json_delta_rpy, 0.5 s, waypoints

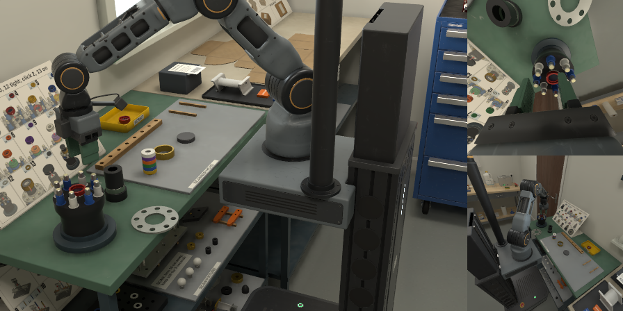R 430 354 1016, 0 0 -100, -93 37 0, 44. Base. Camera -353 1289 1626, 36 -80 -47, -92 -40 -3

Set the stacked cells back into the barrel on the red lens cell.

{"arm": {"position": {"x": 1.0, "y": -177.6, "z": -17.9}, "rotation": {"roll": -0.2, "pitch": 0.4, "yaw": -1.4}, "grip": 0.52}}
